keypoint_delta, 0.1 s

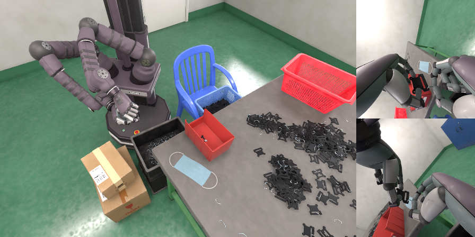R -217 786 613, 98 8 -18, -18 0 -98, 0, tips 17 33 121, 18 44 123, 7 36 70, -9 34 61, -22 34 55. L -196 750 603, 60 79 14, -31 7 95, 18, tips 15 -17 122, 15 -65 123, 7 -36 71, -9 -34 62, -23 -33 56. Camera 1649, 0 79 61, 100 0 0

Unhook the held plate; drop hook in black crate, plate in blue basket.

R496499499t501503499i500498499m500500500l500500500 L500500500504499486495501514t500497499i501503499m500500500r500500500l500499499
